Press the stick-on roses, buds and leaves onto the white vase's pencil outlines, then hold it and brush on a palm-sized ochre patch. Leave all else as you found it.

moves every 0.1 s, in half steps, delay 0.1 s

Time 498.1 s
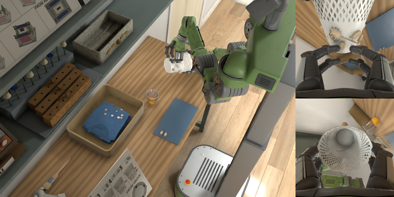C552 R571864606411486457522569432112t518436647i518564647m482564647r482438647e637815582 L548847594469594486542500409021t519518630i518481631m482482630r482518630e582788526

Ri502457501m502457501r502536501 Li500501499
Ri502457501m502457501r502536501
Ri502457501m502457501r502536501 Li500502499
Ri502457501m502457501r502536501
Ri502457501m502457501r502536501
Ri502457501m502457501r502536501
Ri502457501m502457501r502536501 L500496497
R500496497498500501500i502457501m502457501r502536501 L498492501
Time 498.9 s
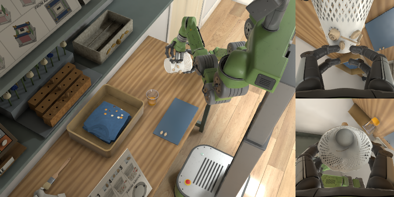C552 R571864606411487457522570432112t518436647i518564647m482564647r482438647e637815582 L548847594469594486542500409021t519518630i518481631m482482630r482518630e582788526

Ri502457501m502457501r502536501 L493488511
R500498497i502457501m502457501r502536501 L487490522i500501500
Ri502457501m502457501r502536501 L485494523
Ri502457501m502457501r502536501 L489500512i500499500
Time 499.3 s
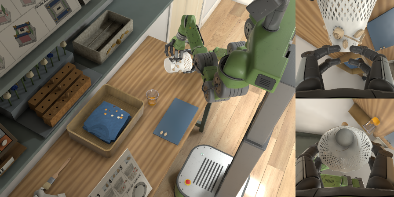C552 R571864606411486457522569431112t518435647i518564647m482564647r482438647e637815582 L547846596469594486542500409020t519518630i518483630m482482630r482518630e581786529

Ri502457501m502457501r502536501 L498506501
Ri502457501m502457501r502536501 L500510494
Ri502457501m502457501r502536501 L503508495
Ri502457501m502457501r502536501
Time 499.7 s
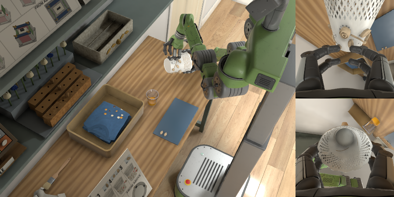C552 R571864607411486457522569431112t518436647i518564647m482564647r482438647e637815582 L545847598469594486542500409020t518517630i518482630m482482630r482518630e580785531

Ri502457501m502457501r502536501 L502500496
Ri502457501m502457501r502536501 L502492496
Ri502457501m502457501r502536501 L505490490t500502502
Ri502457501m502457501r502536501 L511492482
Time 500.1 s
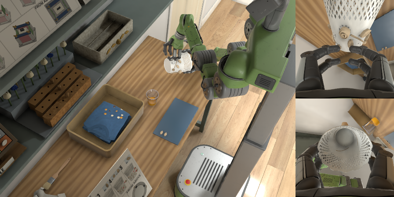C552 R571864607411487457522569431112t518436647i518564647m482564647r482438647e637815582 L545846598469594486542500409020t518517630i518482630m482482630r482518630e580785531

Ri502457501m502457501r502536501 L513500481t500501500
Ri502457501m502457501r502536501 L508506488
Ri502457501m502457501r502536501 L503508495t500499499
Ri502457501m502457501r502536501 Lt500499500
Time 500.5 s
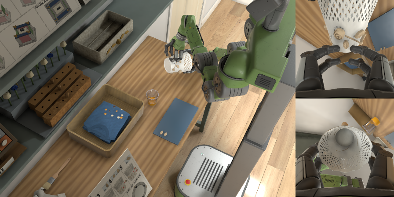C552 R571864606411486457522569431112t518436647i518564647m482564647r482438647e637815582 L547847596469594486542500409021t518519631i518482630m482482630r482518630e582786529

Ri502457501m502457501r502536501 L500500500
Ri502457501m502457501r502536501 L500500497
Ri502457501m502457501r502536501
Ri502457501m502457501r502536501
